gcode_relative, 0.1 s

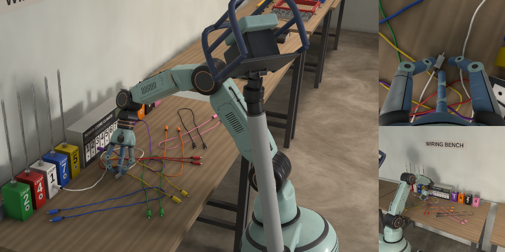R 502 81 22, -4 47 -88, 98 -14 -12, 28, tips 0 -22 147, 19 11 147, -18 11 146. Base. Camera -301 1491 1005, 32 -84 -45, -93 -37 3

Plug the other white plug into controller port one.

G91 G1 X0.1 Y-0.1 Z-2.8 A0.0 B0.0 C0.0 S18.8
M100 (middle) 1.2 0.3 -0.3
